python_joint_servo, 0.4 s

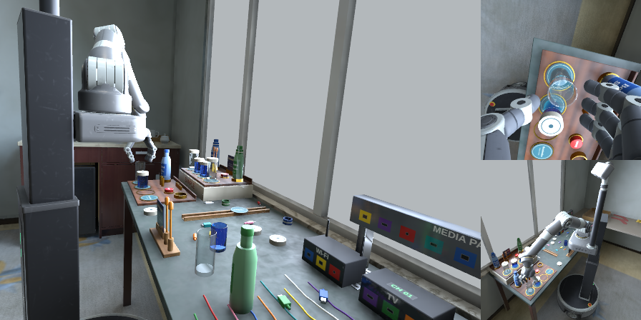R joints -75 56 -22 86 11 49 35, 388 537 156, 5 0 -100, 100 -6 5, 65, tips 0 -45 176, 30 43 178, 0 43 178, -30 43 178. Torso joints 878. Base. Camera -201 -937 421, 66 73 -15, 75 -66 8
arm.servo_j([-1.305, 0.972, -0.388, 1.496, 0.194, 0.848, 0.607])
arm.gripper.move(0.065)
arm.move_thumb(0.000, -0.045, 0.176)
arm.move_index(0.030, 0.043, 0.178)
arm.move_middle(0.000, 0.043, 0.178)
arm.move_ring(-0.030, 0.043, 0.178)
torso.move(0.878)
base.move(0.000, 0.000, 0.000)

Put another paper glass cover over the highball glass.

arm.servo_j([-1.229, 0.829, -0.370, 1.735, 0.208, 0.735, 0.506])
arm.gripper.move(0.071)
arm.move_thumb(0.000, -0.049, 0.176)
arm.move_index(0.030, 0.046, 0.178)
arm.move_middle(0.000, 0.046, 0.178)
arm.move_ring(-0.030, 0.046, 0.178)
